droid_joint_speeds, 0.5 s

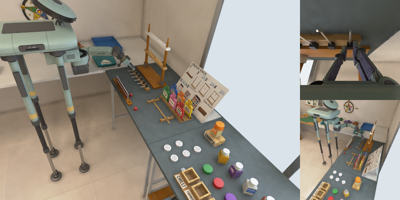R joints -91 81 85 130 119 69 139, 711 163 855, 64 0 -76, 0 100 0, 16. Torso joints 618. Base. Camera 86 -1321 1772, 39 68 -62, 90 -43 9

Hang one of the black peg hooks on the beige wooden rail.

[0.05, 0.08, -0.18, -0.04, -0.17, 0.09, 0.01, 1.00, 0.001, 0.000, 0.000, 0.000]
